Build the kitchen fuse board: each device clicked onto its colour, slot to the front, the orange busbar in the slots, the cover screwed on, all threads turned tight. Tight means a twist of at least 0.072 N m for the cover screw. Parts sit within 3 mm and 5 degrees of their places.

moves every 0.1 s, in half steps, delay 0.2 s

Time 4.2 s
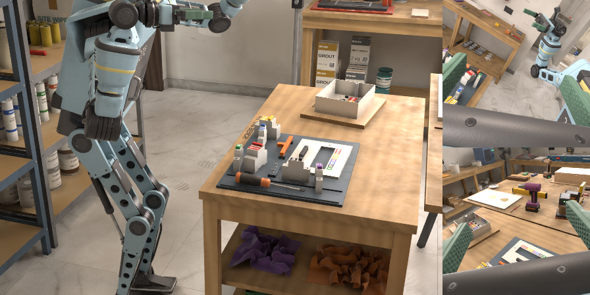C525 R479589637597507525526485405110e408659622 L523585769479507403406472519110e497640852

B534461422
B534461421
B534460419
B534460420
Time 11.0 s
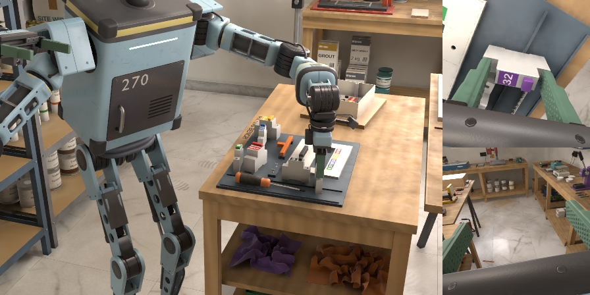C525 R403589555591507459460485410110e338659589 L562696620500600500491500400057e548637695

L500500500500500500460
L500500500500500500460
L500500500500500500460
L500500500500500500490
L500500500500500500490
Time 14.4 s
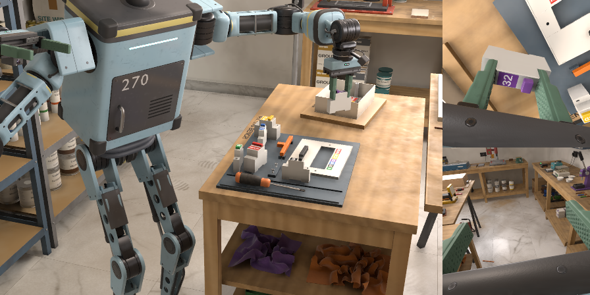C525 R403589555591507459460485410110e338659589 L591670709500600500405500470044e549621771

L535500597500536498500
L535500597500538498500
L533500597502538500500
L533500599502538500500
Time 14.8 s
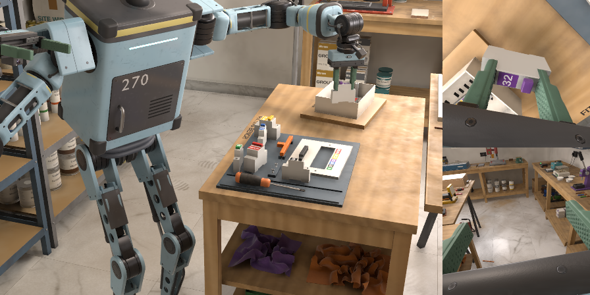C525 R403589555591507459460485410110e338659589 L598670728500600499400500493044e542618781

L533500597500538500500
L533500599500538500500
L535500597500538500500
L534500595502536500500e492500510
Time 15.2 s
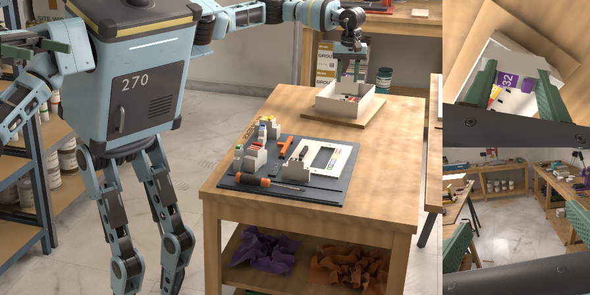C525 R403589555591507459460485410110e338659589 L605670752500600500403500525044e538616787

L531506589502534498500e495504507
L526516576500530498500e497506505
L515526546500518500500
L506530517502508500500
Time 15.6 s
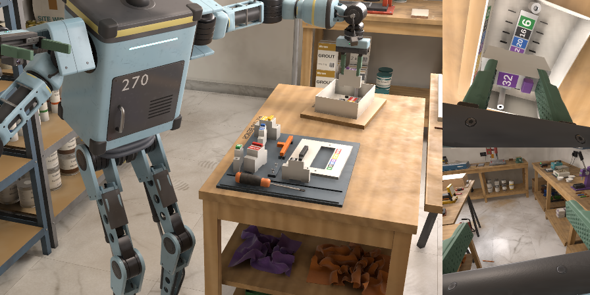C525 R403589555591507459460485410110e338659589 L611672768500600499411500545044e536616789

L500522502
hold
hold
hold
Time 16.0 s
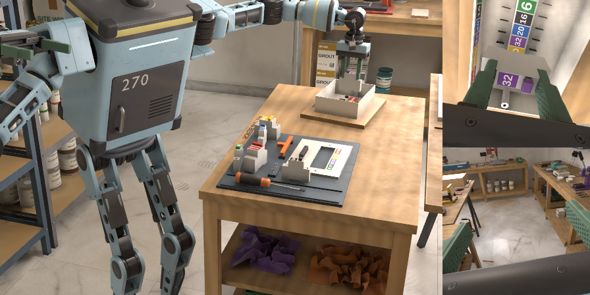C525 R403589555591507459460485410110e338659589 L611676770500600500412500548044e537616788

L497512495498500502500
L494526493
L494540493500500502500
L497546497
L500540498
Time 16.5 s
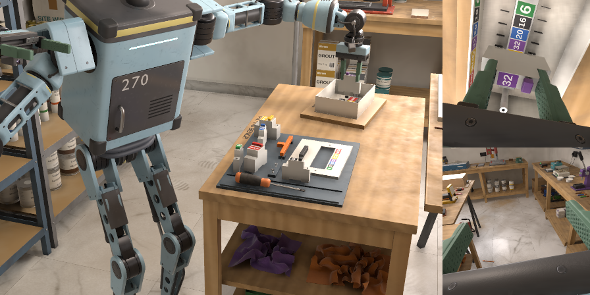C525 R403589555591507459460485410110e338659589 L610681769499600500412499548044e537617788

L500528500
L500512500
hold
L498500500
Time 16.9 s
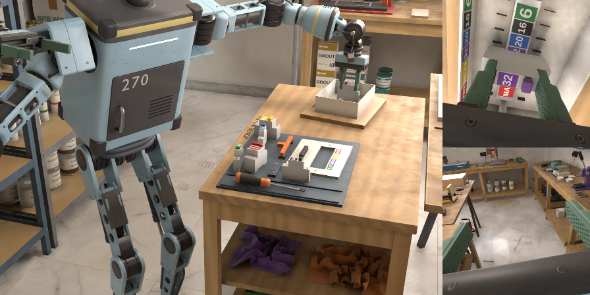C525 R403589555591507459460485410110e338659589 L610687769499600500412499548044e538618787

hold
L500502500
L500508500
L498516502
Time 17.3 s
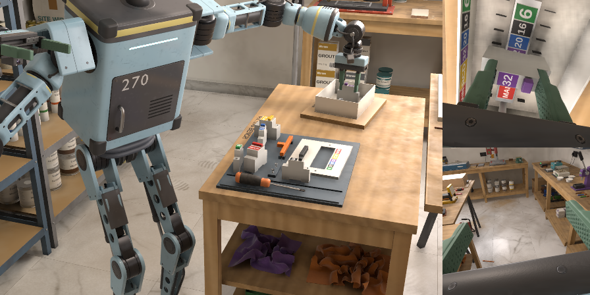C525 R403589555591507459460485410110e338659589 L610688769499600500412499548044e538618787

L498520502500498500500
L500520500
L500520500500500500500
L498524500
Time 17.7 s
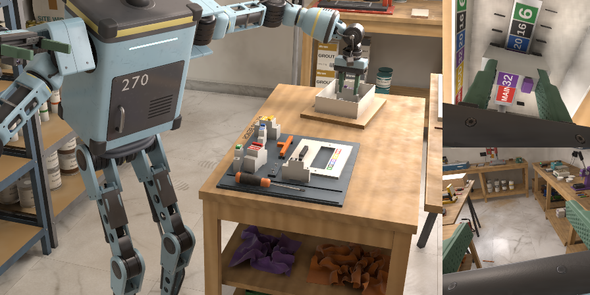C525 R403589555591507459460485410110e338659589 L610691769499600500412499547044e538618787

L500532500
L500540500
hold
L498536500
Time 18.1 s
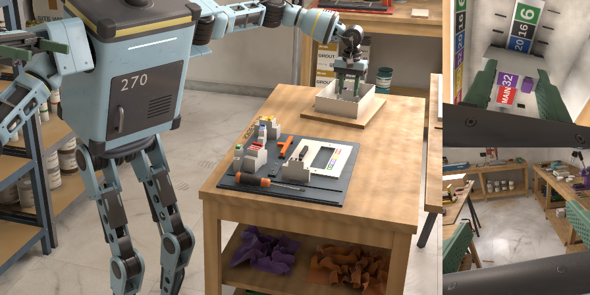C525 R402589555591507459460485410110e338659589 L610692769500600500412500547044e539618786

L498524500
L498512500
L498502500
L498496500
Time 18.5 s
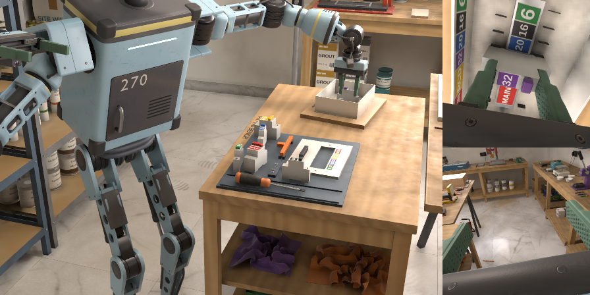C525 R403589555591507459460485410110e338660589 L610692769499600500412500547044e538618787

hold
hold
hold
L498496500500500502513
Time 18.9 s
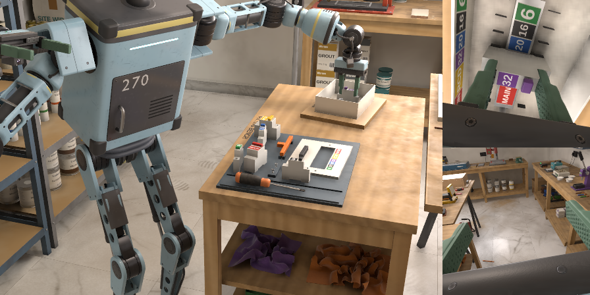C525 R403589555591507459460485410110e338659589 L610692769499600500412500547044e538618787

hold
hold
hold
L500496500
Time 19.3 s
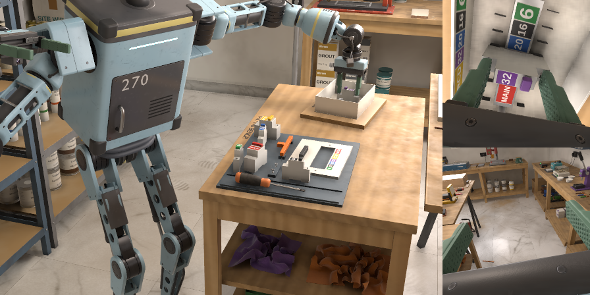C525 R403589555591507459460485410110e338659589 L610691769499600500412499547057e538618787

L500478500
L497456497500502500500
L479446482500510500500
L459446462500518500500
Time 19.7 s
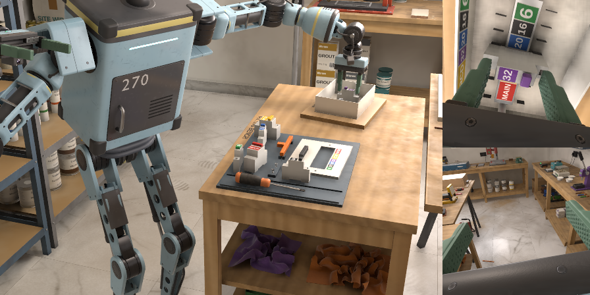C525 R403589555591507459460485410110e338659589 L610685769499600500412499548057e537617788

L438466443500526500500
L424488429500532500500e473494527
L419500422498536500500
L419500422498536500500
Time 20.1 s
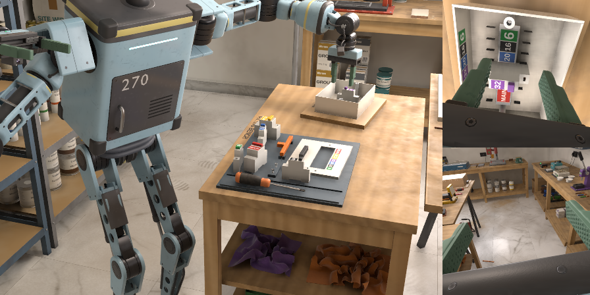C525 R403589555591507459460485410110e338659589 L596679756499600500424499565057e531614794

L417502423500536502500
L417502423500536500500
L417502423498538500500
L417500423498536500500
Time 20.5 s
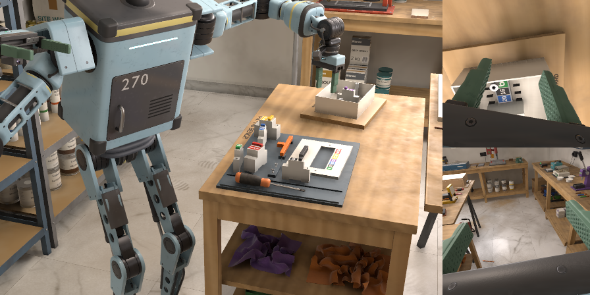C525 R403589555591507459460485410110e338659589 L581679741500600501442499581057e529613796

L419500422498536502500
L419500422500536502500
L419500422500536500500
L419500422498536500500
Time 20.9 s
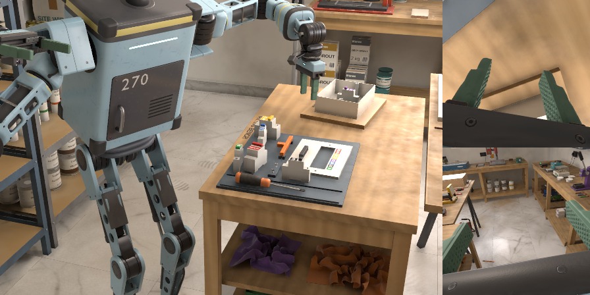C525 R403589555591507459460485410110e338659589 L561679722500600500469500595057e532613793

L419502424498536500500
L419500422500536500500
L419500422500536500500
L421502424500534500500
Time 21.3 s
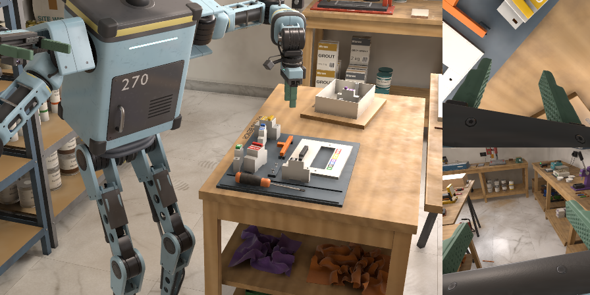C525 R403589556591507459460485410110e338659589 L546679707500600500492500600057e541618784

L422510430500534500500e550530413
L432520436498530500500
L455528457498520500500
L477532479500510502500
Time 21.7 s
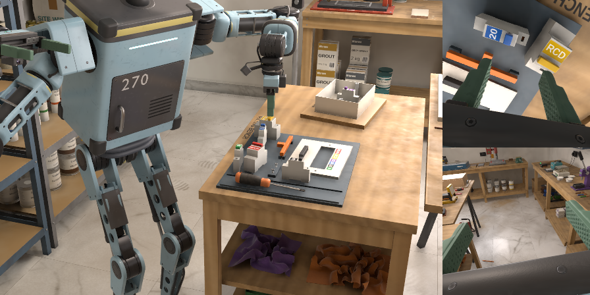C525 R403589555591507459460485410110e338659589 L530681692501600500517500599057e551625766

L492520492
hold
L500500500
hold
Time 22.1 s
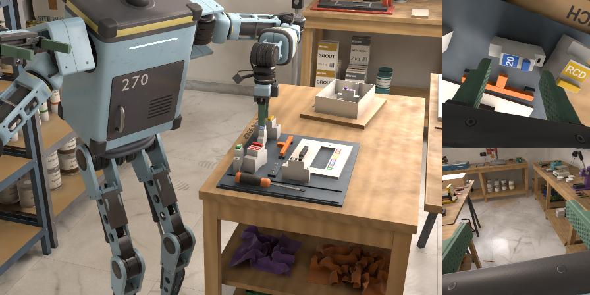C525 R403589555591507459460485410110e338659589 L527685689500600500521500598057e553627761

L500502500
L498514502
L495528503
L495534503
L496536501
L500534500
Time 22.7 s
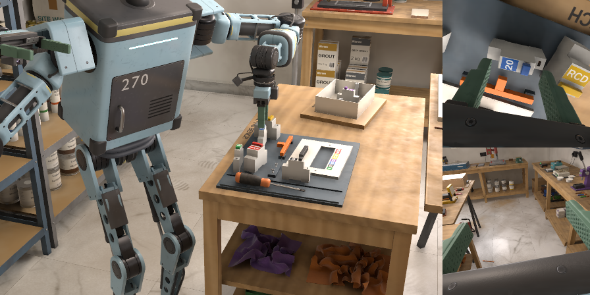C525 R403589555591507459460485410110e338659589 L526689689500600500521500598057e552629761

L500528500
L500516500
hold
hold
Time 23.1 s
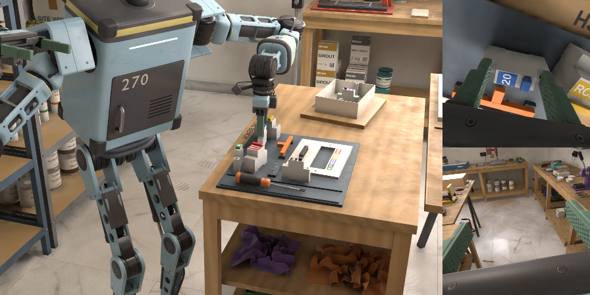C525 R403589555591507459460485410110e338659589 L526696689500600500521500598057e552631761

L500500500500500500460
L500500500500500500460
L500500500500500500460
L500500500500500500490
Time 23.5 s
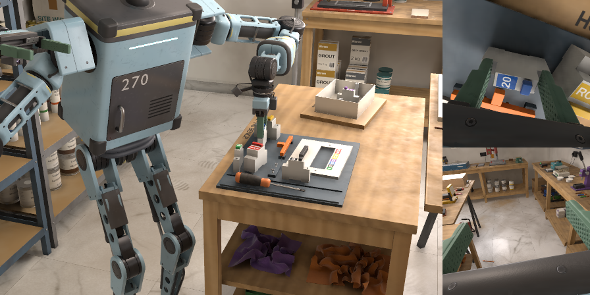C525 R403589555591507459460485410110e338659589 L526696689500600500521500598044e552631761

L500500500500500500490
L500500500500500500490
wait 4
L500476500
L500450500
L500422500
L503406503500498500500
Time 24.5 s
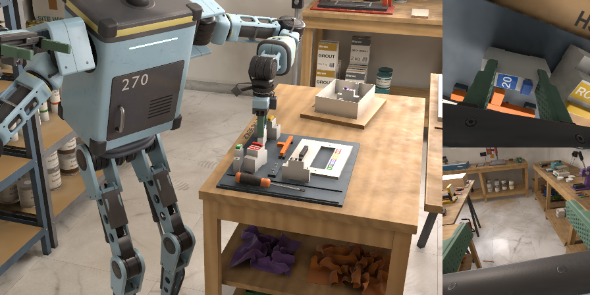C525 R403589555591507459460485410110e338659589 L526692689500600500521500598044e552630762

L516404515500492500500
L534418531502486500500
L557452551502476500500
L575484567500466500500
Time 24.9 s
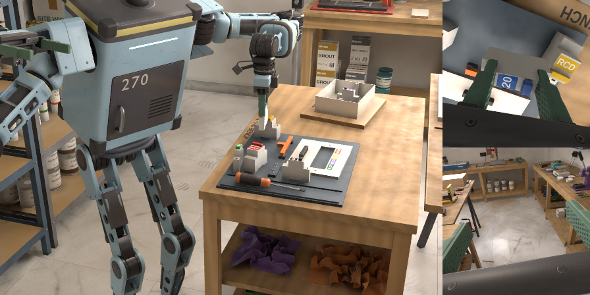C525 R403589555591507459460485410110e338659589 L528673691500600499517501598044e551623766

L583500573500462500500
L584502573500462500500
L584500573500462500500
L585500575500462500500e454488552
